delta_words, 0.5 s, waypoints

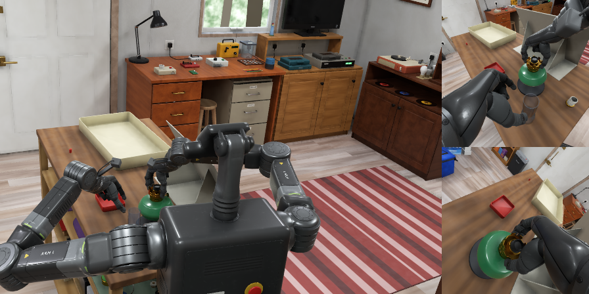R -137 893 1507, 0 100 0, -65 0 76, 52, tips 14 13 124, 24 79 126, 6 80 125, -10 41 58, -21 40 53. L -228 858 1353, 53 84 8, 15 0 -99, 38, tips 15 -10 124, 15 -83 126, 6 -44 74, -10 -41 66, -22 -39 60. Base. Camera 1049, 4 42 91, 99 -10 0

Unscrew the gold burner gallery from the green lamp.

R left 1 ccw 17 open 3t500498500i500501500m500501500r500500501l500500500 L left 1 close 1t500500500i500499500m500500500r500500500l500500500 B500500500
